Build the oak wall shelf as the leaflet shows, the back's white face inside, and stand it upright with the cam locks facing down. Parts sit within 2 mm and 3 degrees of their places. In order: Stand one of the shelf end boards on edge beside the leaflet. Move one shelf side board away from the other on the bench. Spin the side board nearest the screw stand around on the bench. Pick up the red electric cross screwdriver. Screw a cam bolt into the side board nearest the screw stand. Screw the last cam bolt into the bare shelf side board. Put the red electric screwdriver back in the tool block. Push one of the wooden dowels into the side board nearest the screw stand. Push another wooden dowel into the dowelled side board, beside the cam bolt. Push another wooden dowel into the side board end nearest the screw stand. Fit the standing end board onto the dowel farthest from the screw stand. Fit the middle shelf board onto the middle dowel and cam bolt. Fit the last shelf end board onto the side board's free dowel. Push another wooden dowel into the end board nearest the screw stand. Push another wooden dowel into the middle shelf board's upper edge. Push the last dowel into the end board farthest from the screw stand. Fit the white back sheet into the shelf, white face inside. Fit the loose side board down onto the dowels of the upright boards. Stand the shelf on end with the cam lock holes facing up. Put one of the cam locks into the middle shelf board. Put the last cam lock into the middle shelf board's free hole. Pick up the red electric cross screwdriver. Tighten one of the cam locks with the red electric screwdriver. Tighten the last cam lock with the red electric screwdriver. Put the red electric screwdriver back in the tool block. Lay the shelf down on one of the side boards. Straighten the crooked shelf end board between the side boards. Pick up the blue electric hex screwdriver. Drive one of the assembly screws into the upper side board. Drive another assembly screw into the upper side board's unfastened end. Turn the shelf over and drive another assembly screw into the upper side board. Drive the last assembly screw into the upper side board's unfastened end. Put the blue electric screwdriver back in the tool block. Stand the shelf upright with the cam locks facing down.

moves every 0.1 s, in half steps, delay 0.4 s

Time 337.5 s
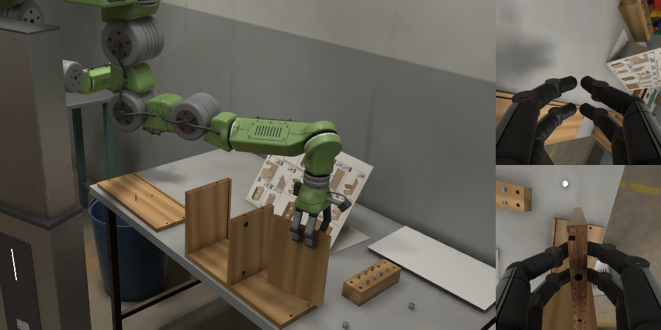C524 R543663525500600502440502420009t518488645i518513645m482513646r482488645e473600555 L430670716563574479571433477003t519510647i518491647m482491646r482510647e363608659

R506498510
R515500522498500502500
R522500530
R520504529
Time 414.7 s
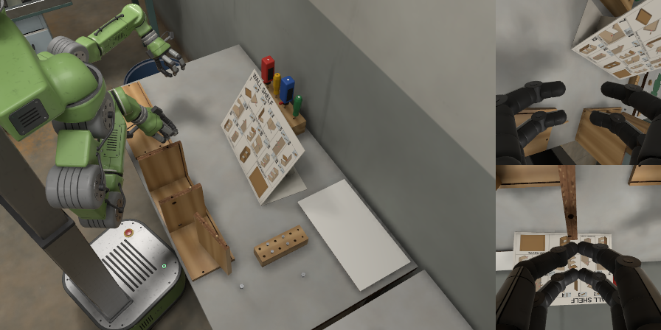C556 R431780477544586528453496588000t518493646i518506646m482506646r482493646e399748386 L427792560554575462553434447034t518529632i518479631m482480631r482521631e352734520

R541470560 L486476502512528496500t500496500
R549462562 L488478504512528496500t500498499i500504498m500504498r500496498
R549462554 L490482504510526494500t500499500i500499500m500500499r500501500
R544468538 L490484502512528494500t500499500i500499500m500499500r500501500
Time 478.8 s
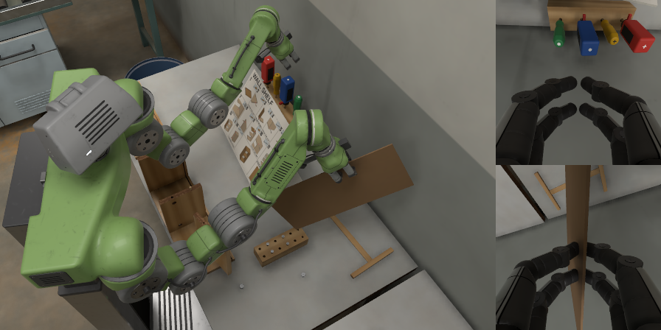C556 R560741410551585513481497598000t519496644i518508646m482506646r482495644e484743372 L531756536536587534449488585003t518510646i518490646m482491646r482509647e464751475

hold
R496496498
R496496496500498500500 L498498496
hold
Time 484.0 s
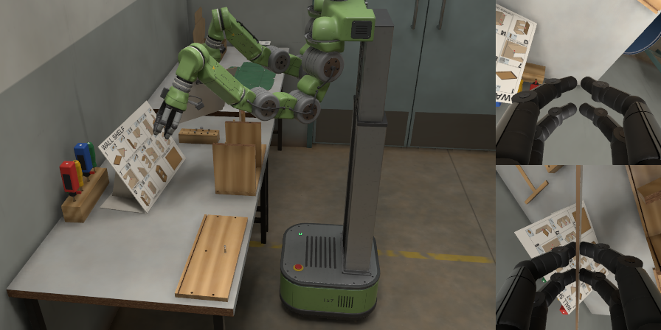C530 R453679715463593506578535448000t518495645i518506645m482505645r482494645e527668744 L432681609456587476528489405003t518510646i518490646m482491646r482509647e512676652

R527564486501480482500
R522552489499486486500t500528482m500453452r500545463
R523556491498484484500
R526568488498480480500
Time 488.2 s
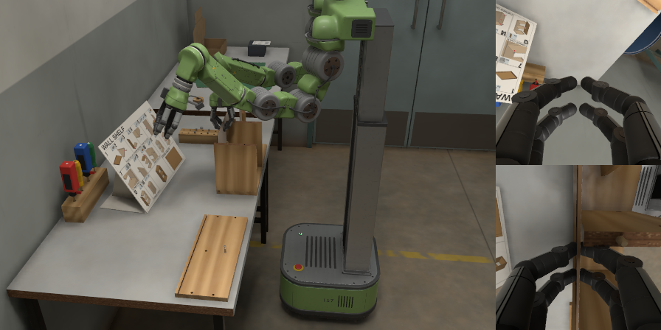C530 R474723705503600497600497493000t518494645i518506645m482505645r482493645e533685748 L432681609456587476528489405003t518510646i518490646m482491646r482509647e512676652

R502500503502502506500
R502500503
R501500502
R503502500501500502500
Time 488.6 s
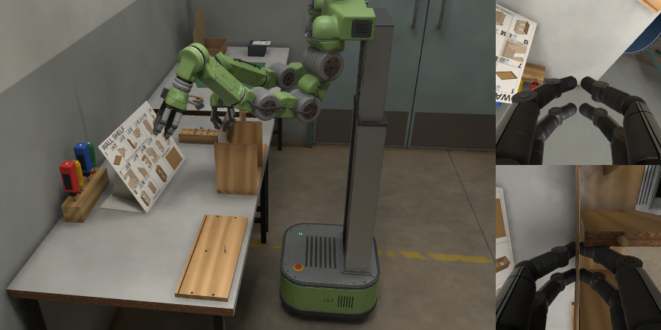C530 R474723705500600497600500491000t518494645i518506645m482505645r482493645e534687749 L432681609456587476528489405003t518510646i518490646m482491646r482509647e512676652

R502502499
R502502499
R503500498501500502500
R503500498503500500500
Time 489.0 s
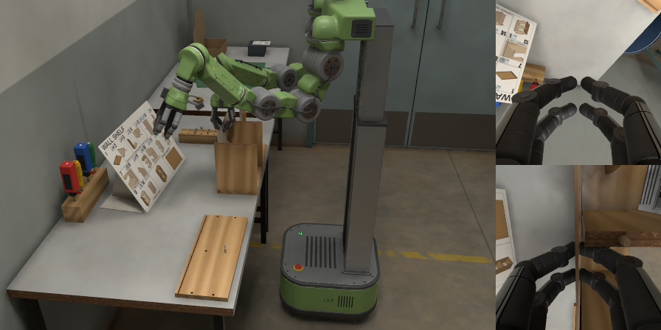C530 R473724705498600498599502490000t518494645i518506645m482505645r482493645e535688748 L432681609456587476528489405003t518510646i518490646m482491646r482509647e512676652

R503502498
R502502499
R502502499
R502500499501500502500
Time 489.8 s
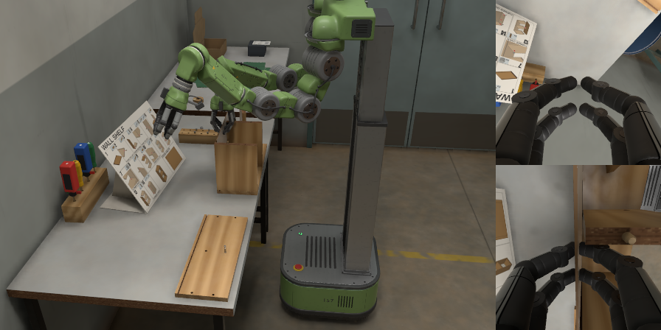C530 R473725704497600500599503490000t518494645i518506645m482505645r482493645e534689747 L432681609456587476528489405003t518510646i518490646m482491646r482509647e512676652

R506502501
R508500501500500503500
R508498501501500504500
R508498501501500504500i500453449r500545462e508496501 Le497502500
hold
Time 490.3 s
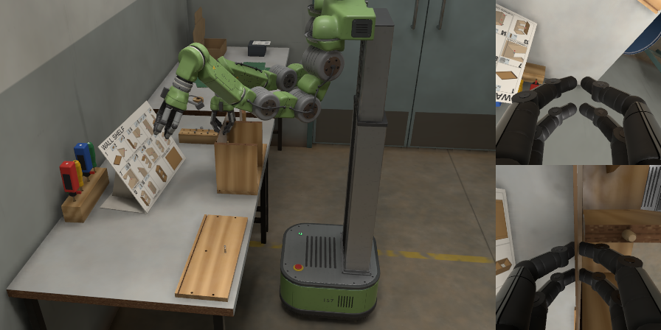C530 R473726703497600501599503490000t518494646i518506645m482505645r482493645e534688746 L432681610456587476528489405003t518510646i518490646m482491646r482509647e512676652

R504498502501500502500
R503498500
R502498499
R500498497
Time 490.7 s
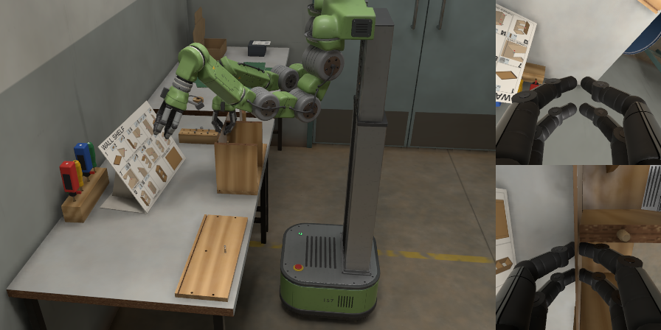C530 R475725703495600501599505490000t518494646i518506645m482505645r482493645e536689747 L432681609456587476528488405003t518510646i518490646m482491646r482509647e512676652

R502498496
hold
R503498498
R500498497
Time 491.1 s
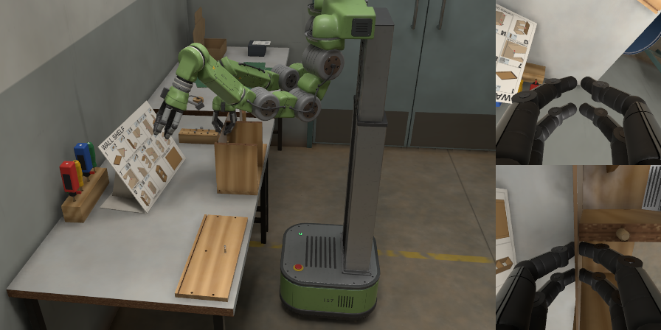C530 R474725703494600502599506490000t518494646i518506645m482505645r482493645e536688747 L432681609456587476528489405003t518510646i518490646m482491646r482509647e512676652

R500498497
R503498498
R503498498
hold
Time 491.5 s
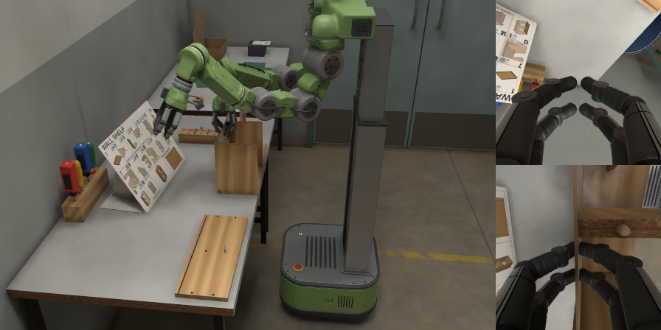C530 R474725702494600502599506490000t518494646i518506645m482505645r482493645e536688746 L432681609456587476528489405003t518510646i518490646m482491646r482509647e512676652

hold
hold
Rt500516492i500470479m500471481r500527484
Rt500499500i500499500m500499500r500501500
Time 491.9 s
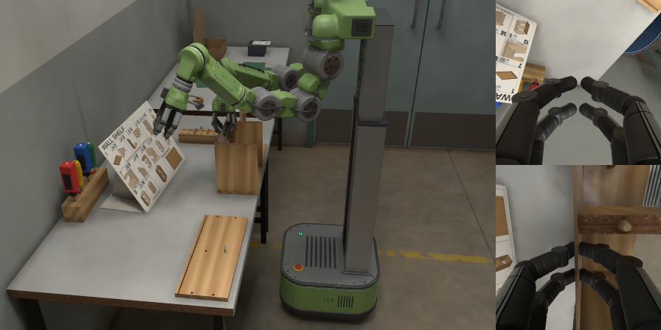C530 R474725701494600502599506490000t518494646i518506645m482505645r482493645e536688745 L432681609456587476528489405003t518510646i518490646m482491646r482509647e512676652

Ri500501500m500501500r500499500
Rt500499500i500501500m500501500
Rt500499499i500501499m500501499r500499499
Rt500498499i500501499m500501499r500498499
Rt500491500i500509500m500510500r500492500
Rt500491501i500509501m500510501r500491501
Rt500494501i500507501r500493501
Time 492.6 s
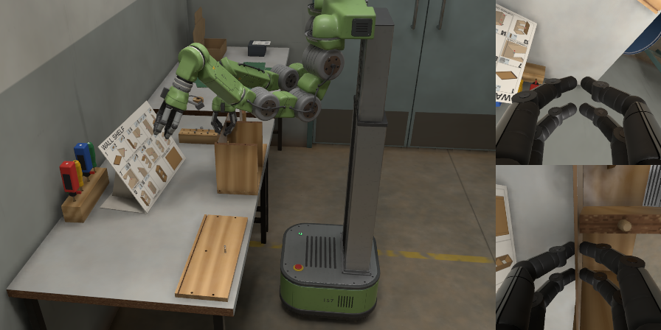C530 R474725701494600502599506490001t518492646i518509646m482508646r482491646e536688745 L432681609456587476528489405003t518510646i518490646m482491646r482509647e512676652

Rr500497501
Rm500501500
hold
hold
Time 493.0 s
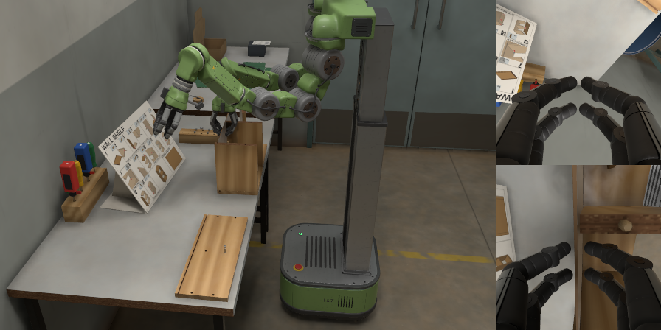C530 R474725701494600502599506490017t518483646i518516646m482516646r482484646e536688745 L432681609456587476528489405003t518510646i518490646m482491646r482509647e512676652

R501472502
R501446502t500497500i500504501m500503500r500497500
R501438502498502501500t500491500i500509501m500509500r500492500
R498448501498508501500t500490500i500510500m500510500r500491500
R492456499494516502500i500507500m500507500
R488466497492520503500
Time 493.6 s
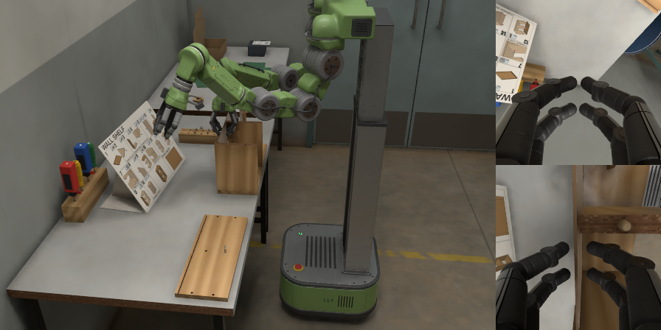C530 R474724701494600502599506490019t518482646i518518646m482518646r482482647e535687745 L432681609456587476528489405003t518510646i518490646m482491646r482509647e512676652

R486472495492520503500
R488476497492518503500
R488474497494518505500
R488470497492520506500
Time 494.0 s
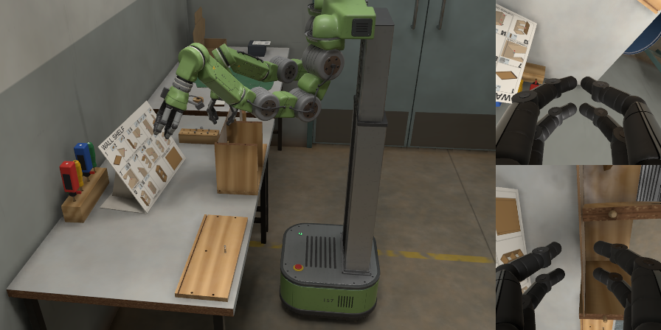C530 R473712701493600500598507484038t518472646i518527647m482527647r482474647e534678745 L432681609456587476528489405003t518510646i518490646m482491646r482509647e512676652

R485470496490520507500
R485472496490518507500
R492482499
R498492501498504501500
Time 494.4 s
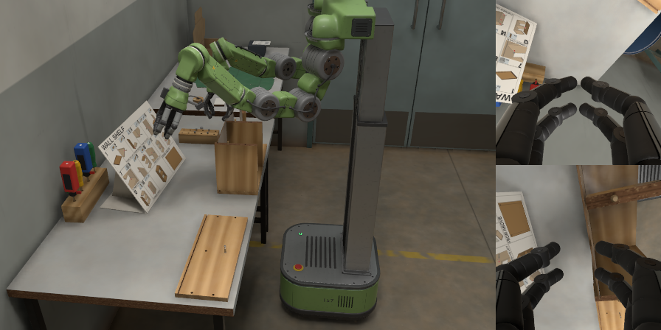C530 R469707699491599496595508470040t518472646i518528647m482528647r482472647e533675745 L432681609456587476528489405003t518510646i518490646m482491646r482509647e512676652

R504498502
hold
hold
B499503499
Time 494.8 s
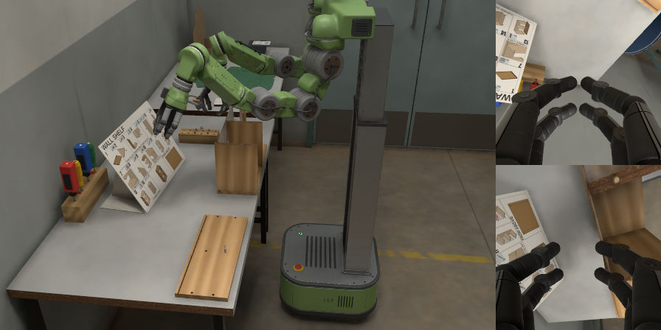C530 R466701698486599491590509458040t518472646i518528647m482528647r482472647e531673745 L432681609456587476528489405003t518510646i518490646m482491646r482509647e512676652

B496508497
B494513495
B491519493
B489525491
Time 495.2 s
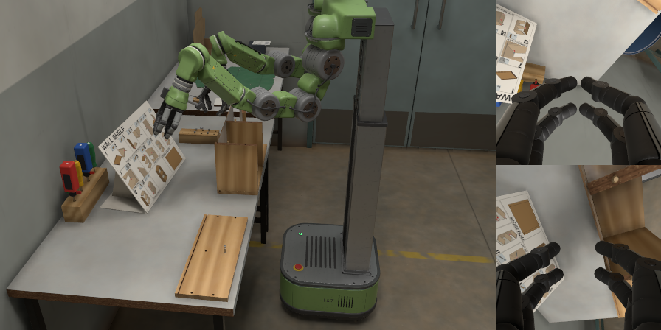C530 R466701698486599492590509457040t518472646i518528647m482528647r482472647e532673745 L432681609456587476528489405003t518510646i518490646m482491646r482509647e512676652

B487530489
B485534487
B482539486
B481543484
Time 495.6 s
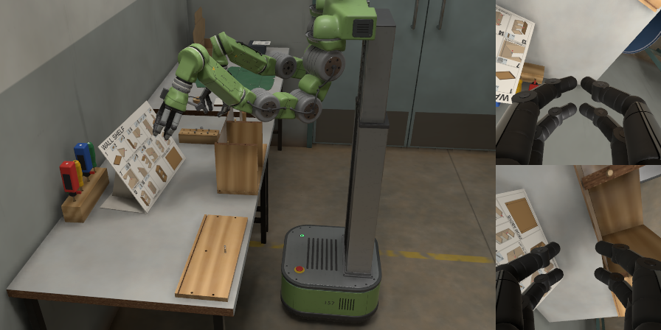C530 R467701695486599492589509456040t518472646i518528647m482528647r482472647e534673740 L432681607456587477527488404003t518510646i518490646m482491646r482509647e512676647

B479547483
B478550481
B477553480
B476555479
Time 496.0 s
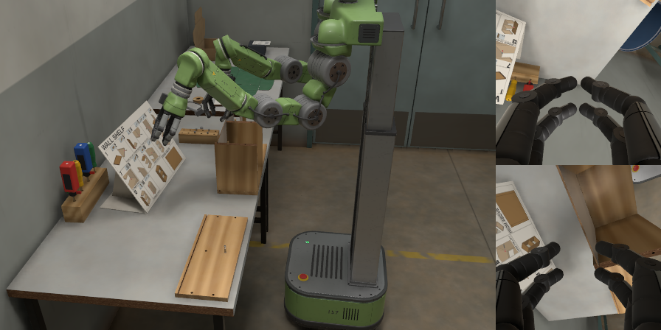C530 R471701684486599492588509453040t518472646i518528647m482528647r482472647e539673727 L432681597455587479524488403003t518510646i518490646m482491646r482509647e514676635

B475558479
B474559478
B474560477
B473560477
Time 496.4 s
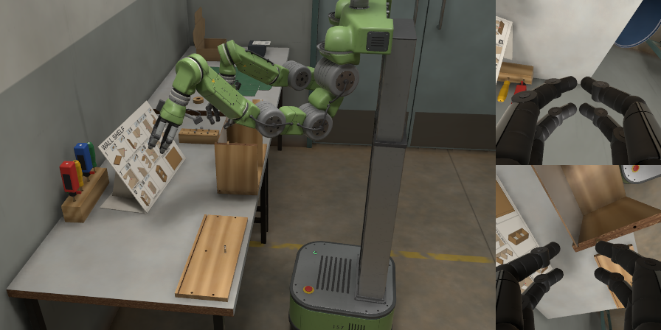C530 R475701668485599493585509448040t518472646i518528647m482528647r482472647e545673707 L432681584454587481518489402003t518510646i518490646m482491646r482509647e515676617

B473561478
B474560478
B475559478
B475557479
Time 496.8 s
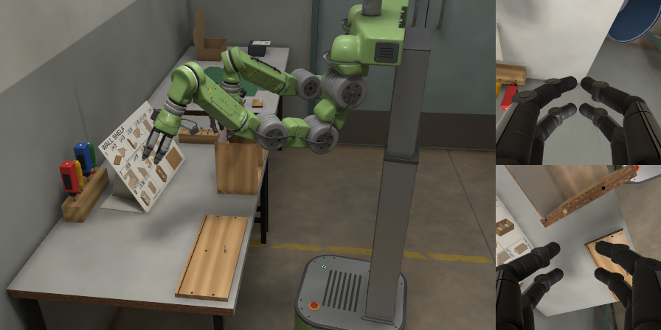C530 R479701649485599494581509443040t518472646i518528647m482528647r482472647e551673684 L430681568453587484512489401003t518510646i518490646m482491646r482509647e516676596

B476555480
B477552481
B478550481
B480546482
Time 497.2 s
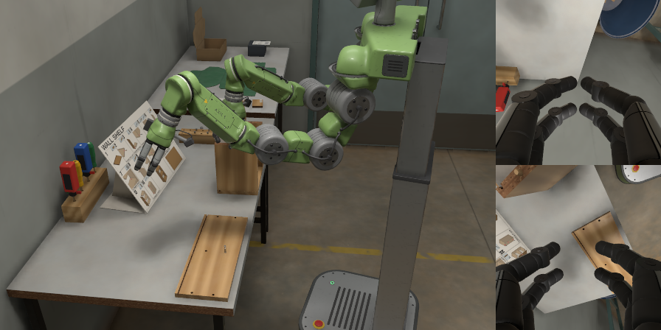C530 R482701630484599495577509437040t518472646i518528647m482528647r482472647e556673660 L427681552452587488505489401003t518510646i518490646m482491646r482509647e515676574

B482542484
B483537487
B485533488
B488528490
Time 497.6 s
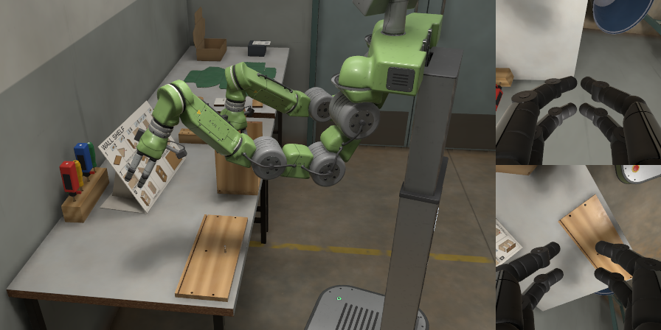C530 R483701612484599496573509433040t518472646i518528647m482528647r482472647e559673638 L424681538451587490499489401003t518510646i518490646m482491646r482509647e513676555

B490523491
B492517493
B494512495
B497506498
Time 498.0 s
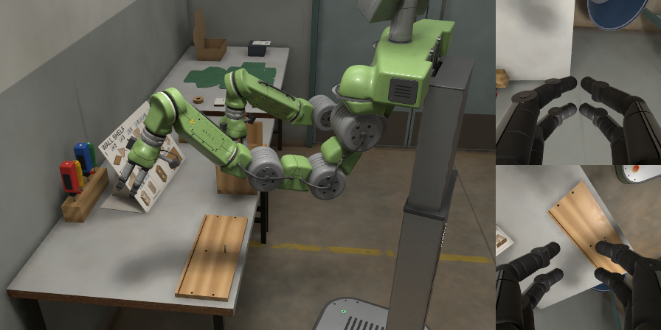C530 R483701600484599497571509430040t518472646i518528647m482528647r482472647e561673622 L421681528451587493495489401003t518510646i518490646m482491646r482509647e511676541

hold
hold
hold
hold
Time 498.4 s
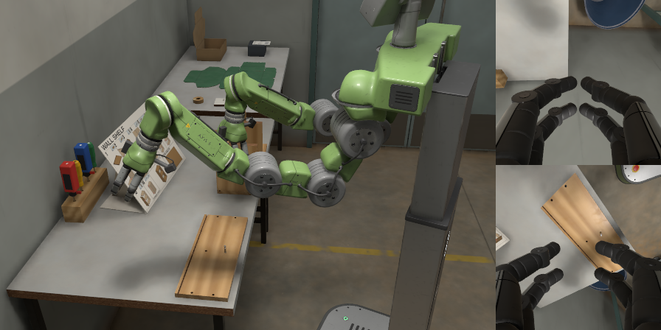C530 R483701594484599497569509428040t518472646i518528647m482528647r482472647e561673614 L420681523451587494493489401003t518510646i518490646m482491646r482509647e509676535

hold
R494488499495510504500 L521526495510496497500t500503500i500497500m500496500r500504500
R488480504489520508500 L538554495519490496500t500509500i500491500m500491500r500509500
R483476507485526511500 L544564493524488495500t500513500i500486500m500486500r500514500
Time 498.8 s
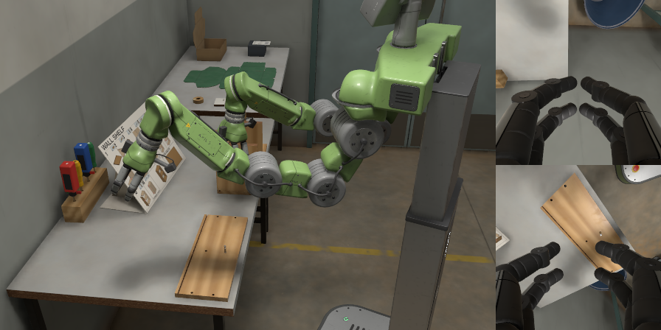C530 R483701594484599497569509428040t518472646i518528647m482528647r482472647e561673614 L420681524450587494493488401003t518510646i518490646m482491646r482509647e509676534

R484478509482528513500 L542560494524490495500t500514500i500485500m500485500r500515500
R485484511479530512500 L538554495521492495500t500510500i500489500r500511500
R488494514480530510500 L534548495518492494500t500505500
R490504517479530508500 L535548494518492494500e526534488
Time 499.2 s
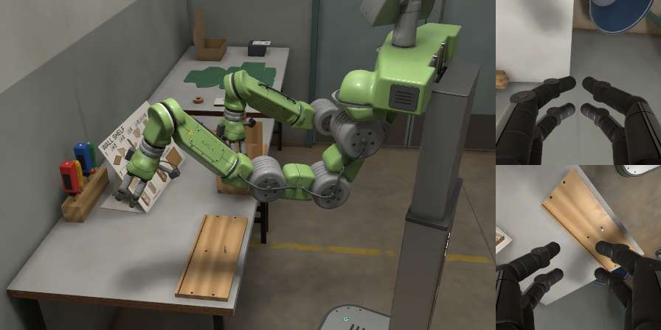C530 R482699594481598495563508423040t518472646i518528647m482528647r482472647e561673615 L423687523452588498496495400010t518514646i518487646m482487646r482513647e513680533

R495514516478530506500 L537554493520490493500
R499520516481526504500 L535552494518490494500
R503520515482520503500 L532544494518492497500
R507528517484518502500 L535550494519492496500
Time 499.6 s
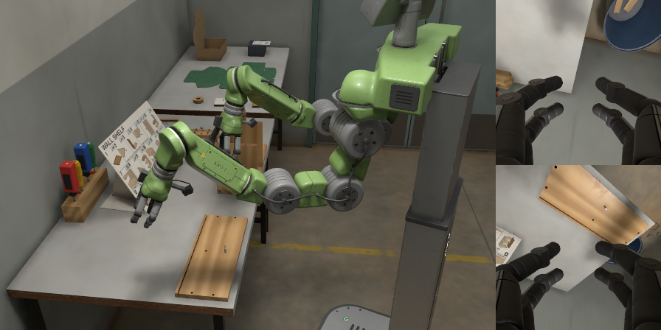C530 R477696595471595486545501411040t518472646i518528647m482528647r482472647e562675618 L431699522455589508503511401039t518528647i518473647m482473646r482527647e521687530

R506530518481520501500 L538554495521492495500
R506532518483520500500 L535552494518492494500
R506534518484520499500 L532548494518492494500
R507536517484518499500 L541560492522490494500
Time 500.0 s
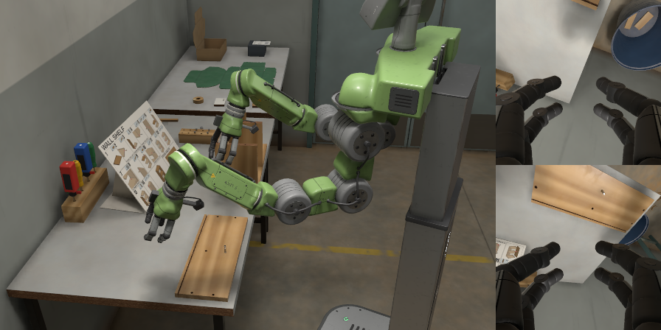C530 R476700598465591479527488404040t518472646i518528647m482528647r482472647e565681622 L438710520457588518511524404040t518528647i518472647m482472646r482528647e528694529

R509536519484518499500 L550574491527486493500
R510540520482520499500 L544566493524488495500
R510542520482520499500 L535550494518492497500
R510538517484518499500 L534550495518492497500
